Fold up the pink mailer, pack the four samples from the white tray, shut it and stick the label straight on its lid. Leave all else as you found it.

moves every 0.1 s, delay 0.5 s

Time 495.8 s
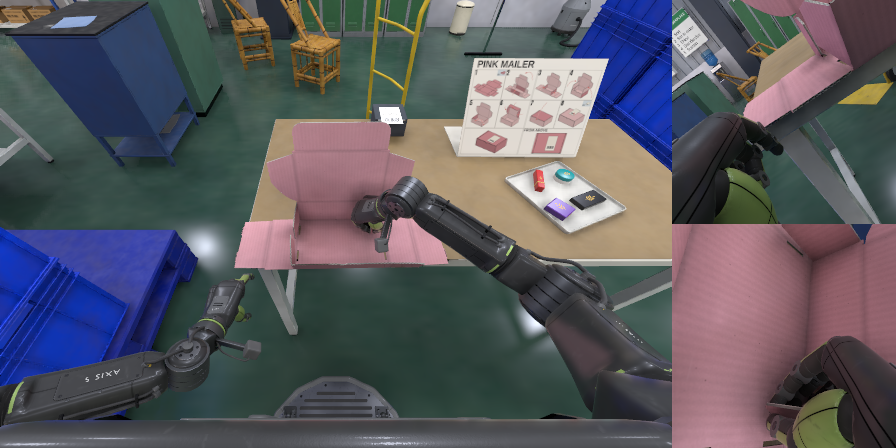C551 R528643361530593522413518546001t515538624i520551622m504555624r488556621l473555609e592598293 L448656320508590542499542409054t515501624i515406625m506456574r490460566l479461560e381590248 E500552

L507463508498498490500i500494499e492482506
L512465507498498488500e494486507
L516468507498498488500i500495499
L520473505499497490500
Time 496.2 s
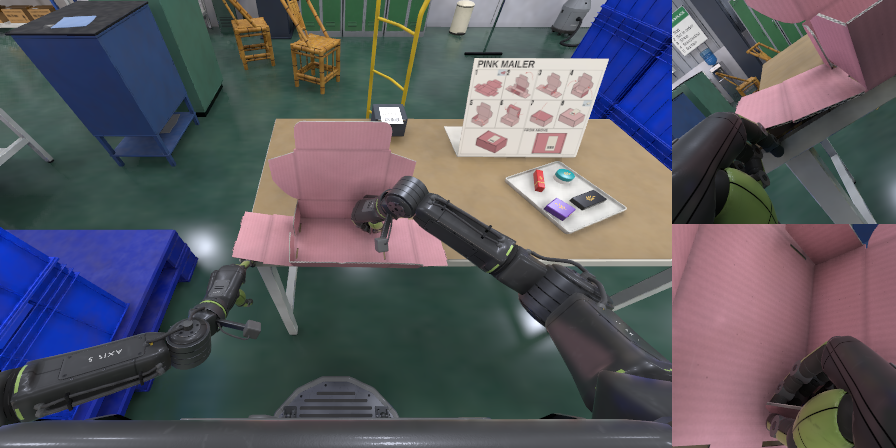C551 R528643361530593521413518546001t515538624i520552622m504555624r488556621l473555609e592598293 L449651327511590542500542409053t515501624i515409626m506456574r490460566l479461560e381590250 E500552

L524476504500497493500
L526481504500497496500
L527485504501497500500
L529491504502496506500i500500499
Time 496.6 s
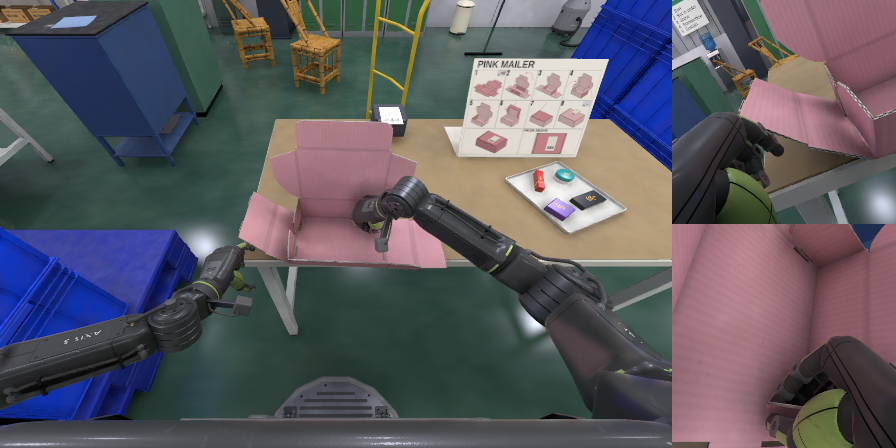C551 R528643362530593521413518546001t515538624i520552622m504555624r488556621l473555609e592598293 L453636329524589540510538408054t515501624i515407625m506456574r490460566l479461560e378583253 E500552

L528496504502494510500i500501500e535533526
L524499503500491510500
R505514496 L521501502498489510500i500501501
L519502501497488509500
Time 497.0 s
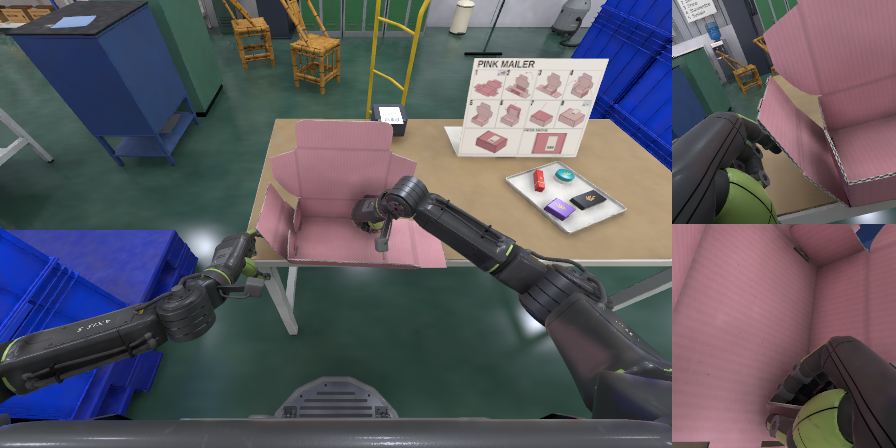C551 R528643362530593521413518546001t515538624i520552622m504555624r488556621l473555609e592598293 L463627331530586541518537409055t515501624i515404625m506456574r490460566l479461560e382588257 E500552

L516502503497490508500i500502500
L510502508498494505500
L504501513i501502500
L501501514
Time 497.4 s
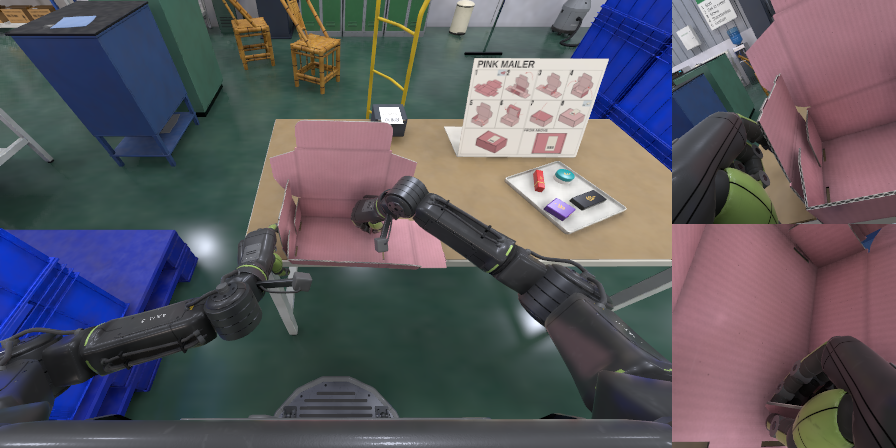C551 R528643361530593521413518546001t515538624i520552622m504555624r488556621l473555609e591598293 L473625333515588545523541412055t515501624i515404625m506456574r490460566l479461560e396602267 E500552

L501501513
L501501511e500496506
L502500509t500499500
Li500499500
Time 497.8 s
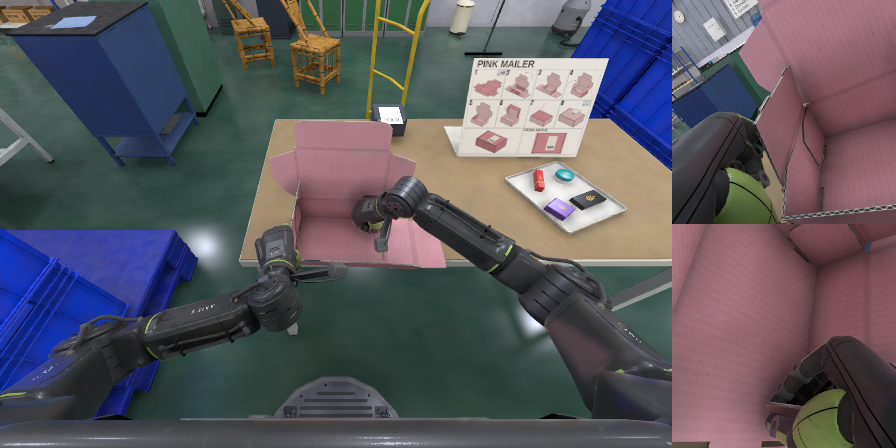C551 R528643361530593521413518546001t515538624i520552622m504555624r488556621l473555609e591598293 L478626335501590543530541414054t515501624i514406625m506456574r490460566l479461560e411610275 E500552

Lt500498500m500500502
hold
hold
L502500505500505500500t501498501
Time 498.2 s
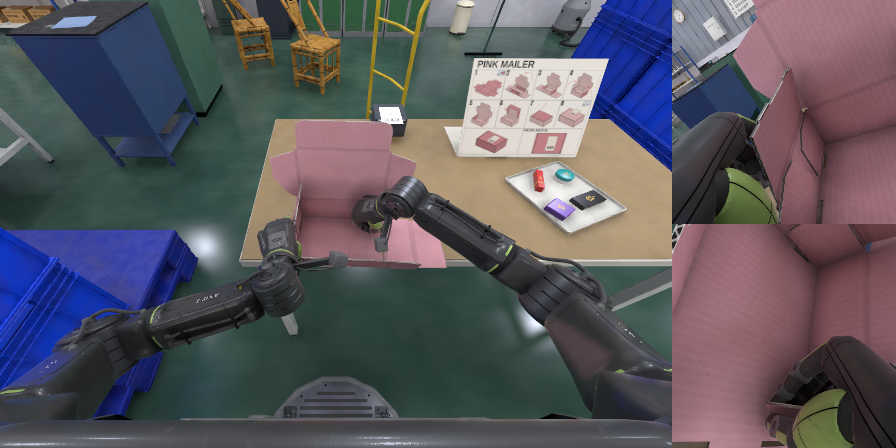C551 R528643362530593521413518546001t515538624i520552623m504555624r488556621l472555609e591598293 L478626340501590543530541414055t515502624i515407625m506457573r490460566l479461560e412609277 E500552

L504501509500510500500t501497501
L504501511500511500500
L504501510500511500500m500499501
L505502506498509500500i502501501
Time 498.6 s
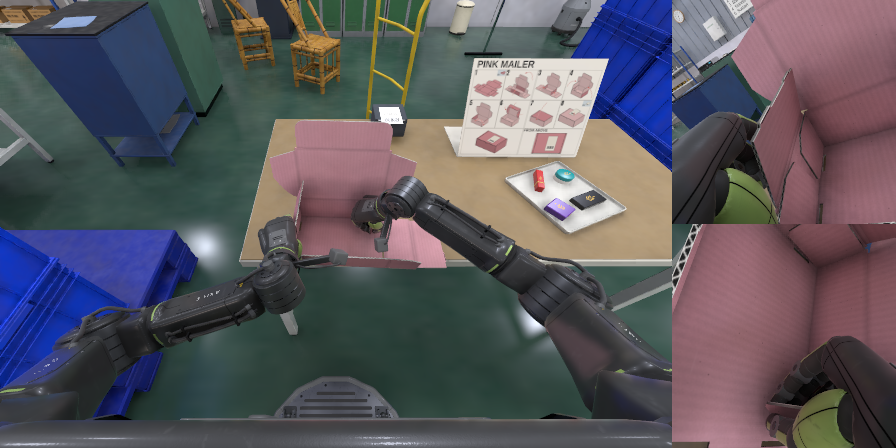C551 R528643362530593521413518546001t515538624i520552622m504555624r488556621l473555609e591598293 L478626341501590543530540414055t515501624i515406625m506457574r490460566l479461560e412609278 E500552

L506503502496507499500t500496500i503501501
L506504500495506499500i504501501m500500499
L506505500494506500500i505502501
L505507503489505500500i506503501
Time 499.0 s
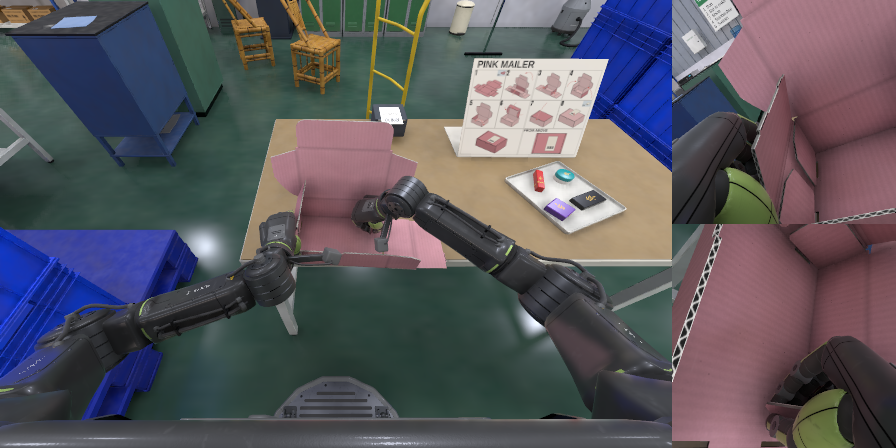C551 R528643362530593521413518546001t515537624i520551622m504555624r488556621l472555609e591598293 L479627344507590542519540410055t515501624i513406625m506457575r490460566l479461560e409606278 E500552

L505509505485504501500i506503501
L506508504484502505500i505504501e509492520
L507507502485502509500
L507508501486501512500t502499501i503505502
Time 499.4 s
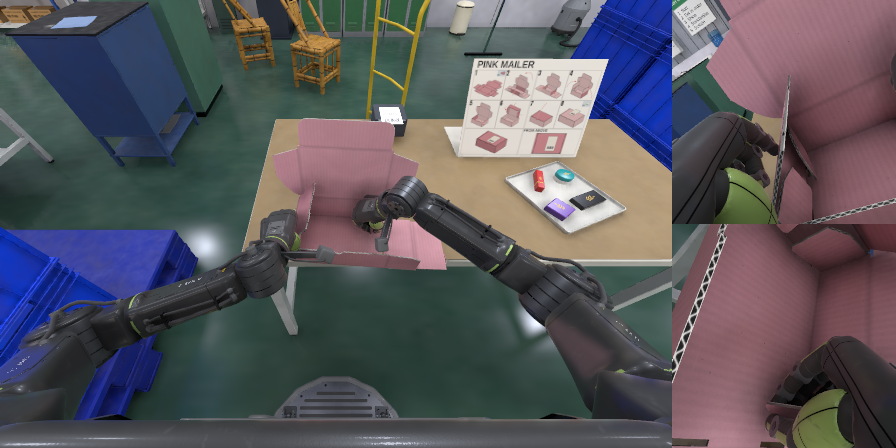C551 R528643362531593521413518546001t515537624i520551622m504555624r488556621l472555609e591598294 L480627345511592537511536407054t515499624i512404625m506456575r490460566l479461560e405604278 E500552

L507511501485501513500i503507502
L507514500484501513500
L506517500483500513500i503507502
L505520499482499513500t500490500i503515502m500500498r500500498l500500499
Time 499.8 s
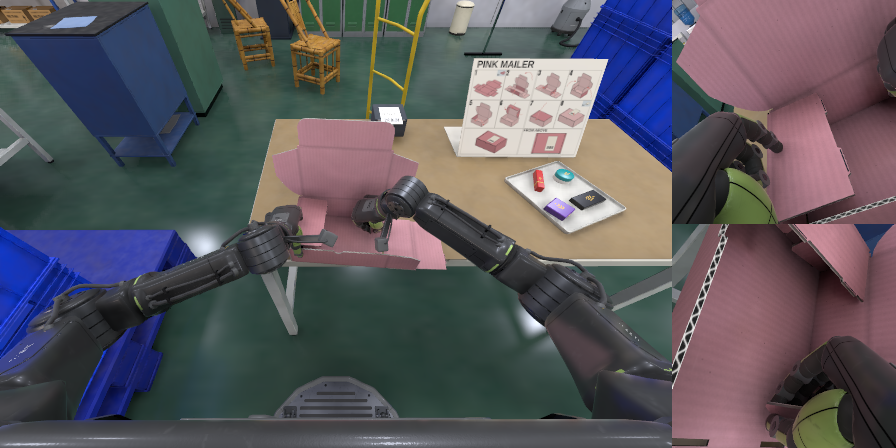C551 R528643362530593522413518546001t515537624i520551622m504555624r488556621l472555609e591598294 L481628346507598520507520402055t514499624i516403625m506456574r490460566l479461560e407600284 E500552

L504523499482499512500t500479500i504525502m500500497r500500497l500500497
L499513501486498511500t501471497i501534499m500500497l501500497
L496505500490498509500t501481499i500517499m500500497r500500497
Lt501480496i500514496m500500497r500500497l501499498
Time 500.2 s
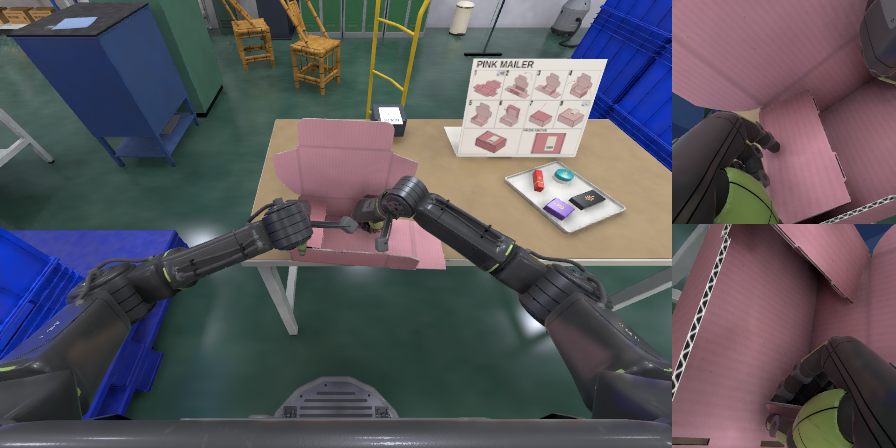C551 R528643362530593522413518546001t515538624i520552623m504555624r488556621l472555609e591598294 L483627347489599506505507400056t516499625i512401624m506456574r490460566l479461560e416598294 E500552

Lt501484497i500505498m500500497l500500498
L497501502499499501500t500489498i499501499m500500497r500500497l500500498
Lt501495499i499495501m500500497l500500498
Lt501497500i499493502m500500497r500499498
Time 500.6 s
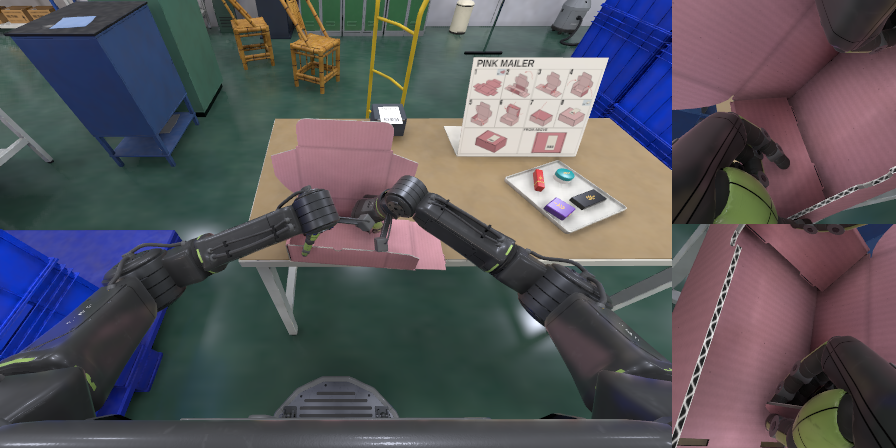C551 R528643362530593521413518546001t515537624i520552622m504555624r488556621l472555609e591598293 L483633345471595485508487401024t515483625i517432625m506456571r490460563l479461557e428596300 E500552

L500500500500500500500t501498500i499492502m500500499l500499499
Lm500500501r499499500l500499501
Lt501494500i499498501m500500502r499499501l500500501
Lm500500502r500500502
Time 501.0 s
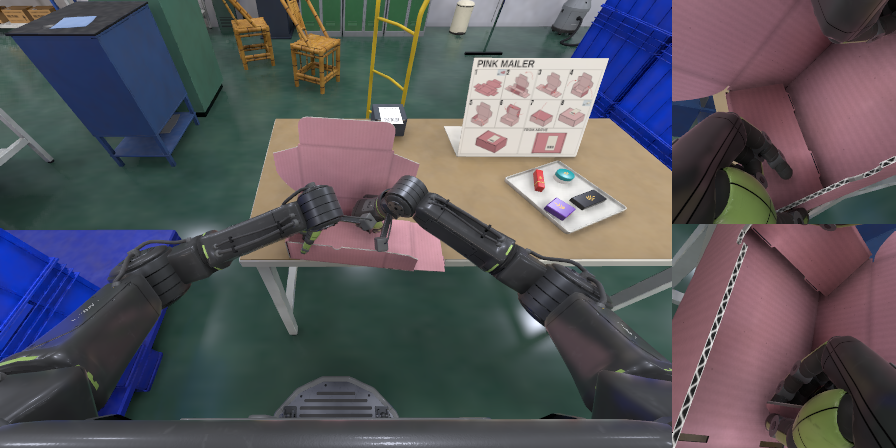C551 R528643362530593521413518546001t516537624i520552622m504555624r488556621l472555609e591598293 L483633345470594483508485401017t515478624i517437623m506456567r491460560l479460554e429596300 E500552

L500499500500500500500
hold
hold
hold
Lm500500501l500500501
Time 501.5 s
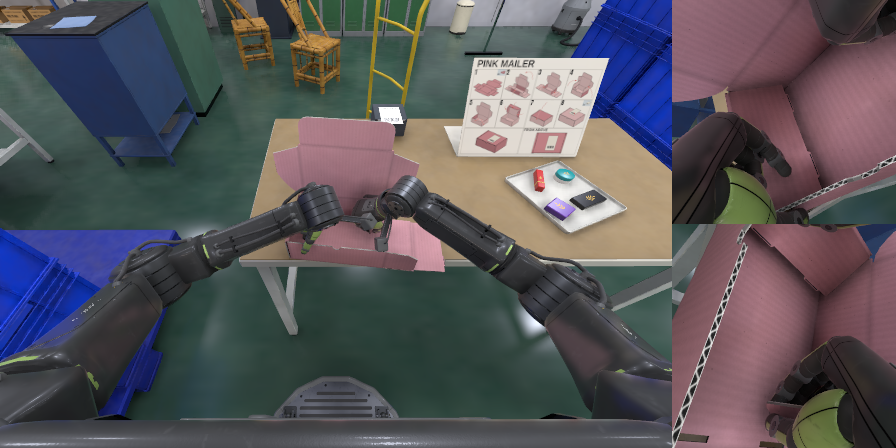C551 R528643362530593521413518546001t516537624i520552622m504555624r488556621l472555609e591598293 L484633344470594483508485401019t514478624i516434624m506456567r490459559l478460554e429596301 E500552

Lt501498500i499495501r500500501
Lt501510501i499484502m500501503r500500502l501501502
Lt501522500i499473501m500500505r500501505l501501504
Lt501524499i500472500m500500505l500501504
Li499476498r500500502l500500502
Lt500507499i499483497r500500501l500500501
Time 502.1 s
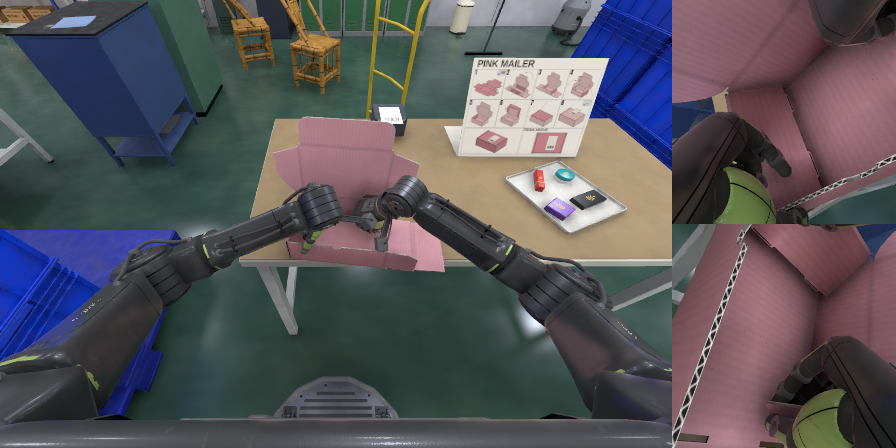C551 R528643362530593521413518546001t516537624i520552622m504555624r488556621l472555609e591598293 L484633344470594483508485401018t514478625i516434625m506456568r490459561l478460555e429596301 E500552

Li499488497
hold
L497501500i499496499
L495502502i498499499
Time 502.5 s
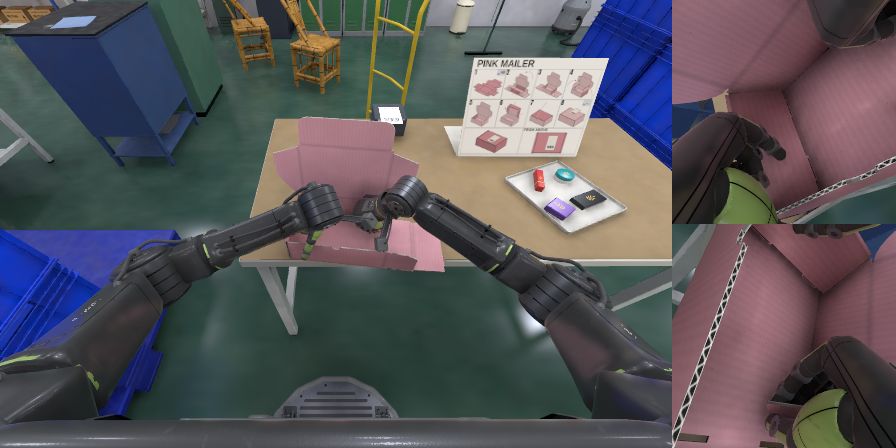C551 R528643362530593521413518546001t516537624i520552622m504555624r488556621l472555609e591598293 L484632344470594484507485401052t515499625i516409626m506457573r490460565l479461559e429596301 E500552

L495502503i498500500
Li498501500
L497501501500500501500
L497500502500501501500i498501500
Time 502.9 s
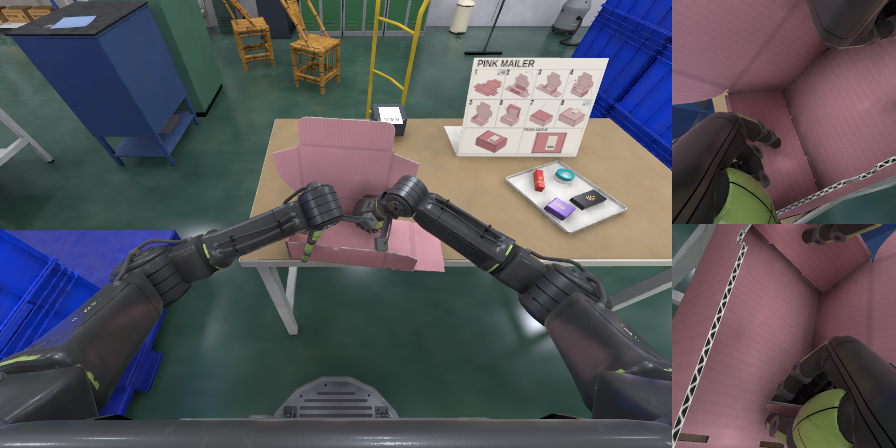C551 R528643362530593521413518546001t516537624i520552622m504555624r488556621l472555609e591598293 L484632344470594484507485401062t515504624i516397624m506456574r491460566l479461559e429596301 E500552

L496500502500501500500i498501500
L496500502500501500500i498501500
L497500501500501500500
L497500501500501500500
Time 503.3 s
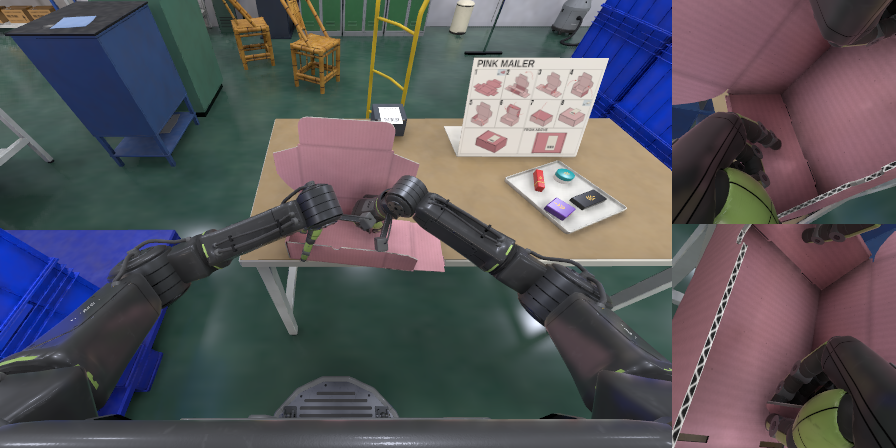C551 R528643362530593521413518546001t516537624i520552622m504555624r488556621l472555609e591598293 L483633345470594484507485401061t515503624i516399625m506456574r491460566l479461559e429595300 E500552

L497500501500501501500i498499499
L497500502500501501500
hold
hold
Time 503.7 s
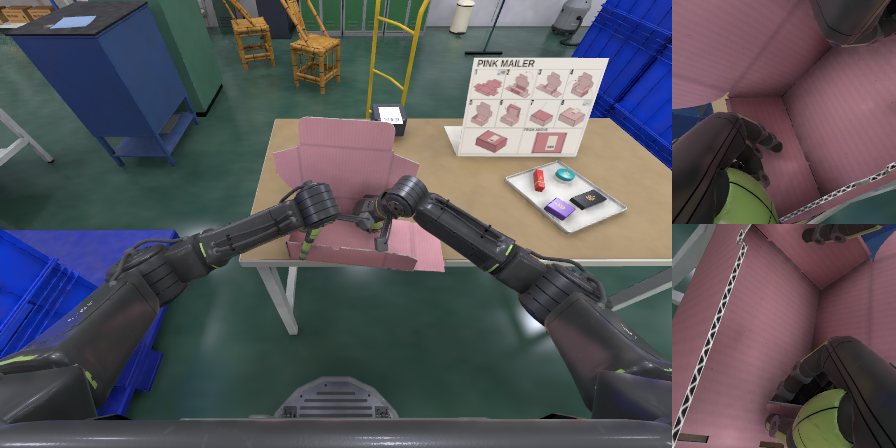C551 R528643362530593521413518546001t516537624i520552622m504555624r488556621l472555609e591598293 L483633346470594485504485401059t515504624i515403626m506456574r491460566l479461559e428595300 E500552

L498500500
Li498497499
hold
hold
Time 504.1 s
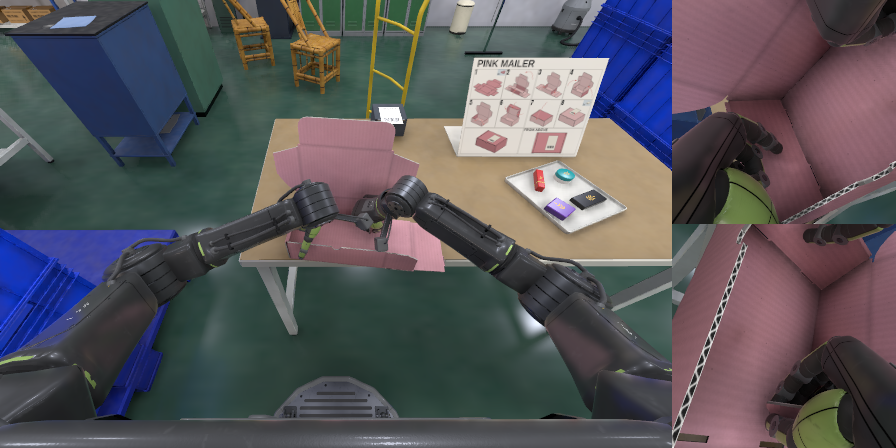C551 R528643362530593521413518546001t516537624i520552622m504555624r488556621l472555609e591598293 L483633347469594485501485401058t515504624i515405625m506456574r491460566l479461559e427595301 E500552

L495500500501503499500i499497499
L492500501501508497500
L490500500501512495500i499496500
L489500499501515494500
L489500499501516493500
L489500500500517493500i499500500
L490500501500517494500
L490500501500517494500i499501500
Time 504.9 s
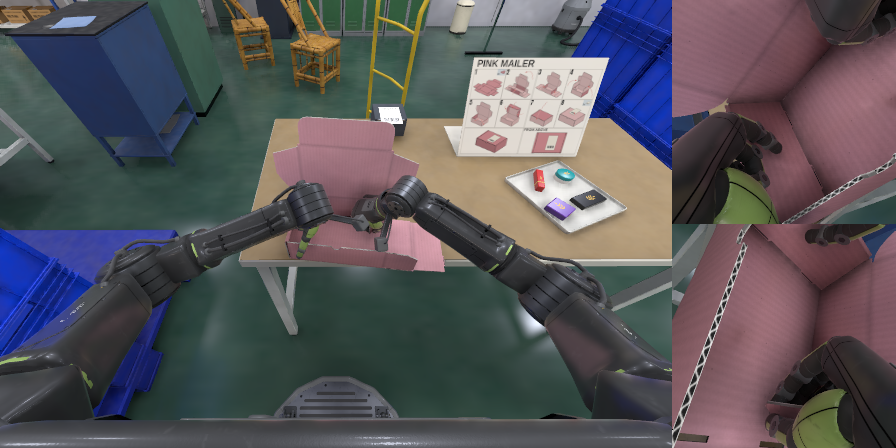C551 R528643362530593521413518546001t516537624i520552622m504555624r488556621l472555609e591598293 L482633347471595488494486401059t515504624i515404625m506456574r491460566l479461559e424595299 E500552

L490500502499517495500i499502500
L491500503498517496500
L492500504497518497500i499503500
L492500504497518497500i499503500e488488498
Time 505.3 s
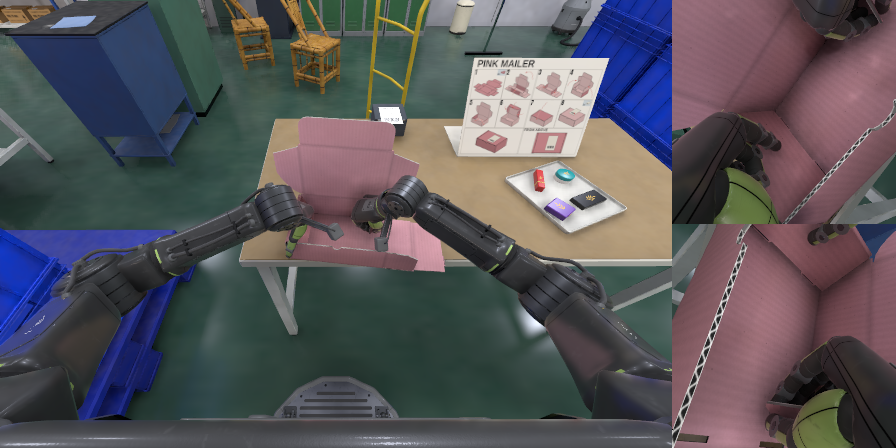C551 R528643362530593521413518546001t516537624i520552622m504555624r488556621l472555609e591598293 L478633347478597495469489406060t515504624i515400625m506456574r491460566l479461559e412593294 E500552

L492500505497518497500i500504500e490488500
L493500505497517498500t500499500
L495499505497516500500t500490501i500512502m500500499r500500499l500500499
L498499505496515502500t500491501i500510502m500500498r500499498l500500498
